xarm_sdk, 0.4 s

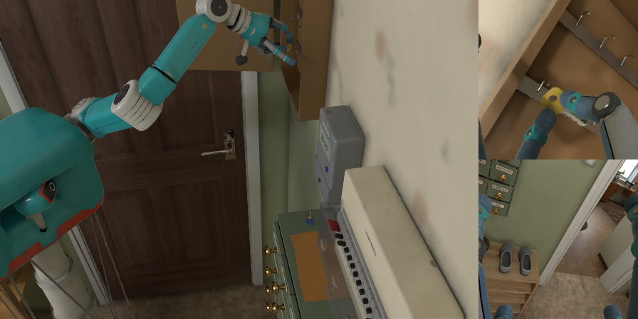R 351 -346 30, 85 49 -17, 42 -84 -34, 126, tips 0 -73 123, 72 0 123, 0 72 123, -72 0 123. L 481 613 403, 51 65 -56, -47 -33 -82, 9, tips 0 11 124, 79 0 120, 0 -12 124, -85 0 118. Camera 1070 -272 924, -50 57 -65, 78 62 -5
right.set_servo_cartesian([350.8, -346.4, 29.5, -116.4, -67.5, -35.4])
right.set_gripper_position(850)
right.move_thumb(0.0, -72.5, 123.2)
right.move_index(72.4, 0.0, 123.3)
right.move_middle(0.0, 72.4, 123.3)
right.move_ring(-72.4, 0.0, 123.3)
left.set_servo_cartesian([480.7, 613.0, 402.6, -124.6, 8.0, -43.4])
left.set_gripper_position(63)
left.move_thumb(0.0, 11.3, 123.9)
left.move_index(79.1, 0.0, 119.8)
left.move_middle(0.0, -11.5, 123.5)
left.move_ring(-84.8, 0.0, 117.7)

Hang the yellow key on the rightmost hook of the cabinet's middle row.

right.set_servo_cartesian([350.9, -346.3, 29.5, -116.4, -67.5, -35.3])
left.set_servo_cartesian([491.0, 627.5, 408.9, -123.9, 8.0, -43.3])
left.set_gripper_position(0)
left.move_thumb(0.0, 3.9, 120.3)
left.move_index(79.2, 0.0, 119.7)
left.move_middle(0.0, -1.7, 118.3)
left.move_ring(-86.5, 0.0, 116.4)
